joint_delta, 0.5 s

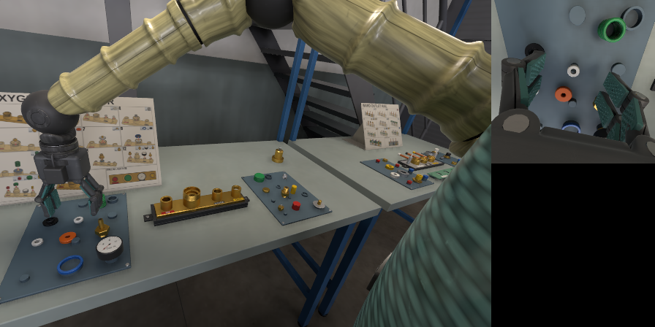R joints 115 -14 43 74 -41 -53 85, 751 272 941, -1 1 -100, -43 -90 0, 79. Torso joints 702. Camera 181 255 1334, 66 -60 -45, -61 -78 14

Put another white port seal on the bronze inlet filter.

R493497495497499506499454
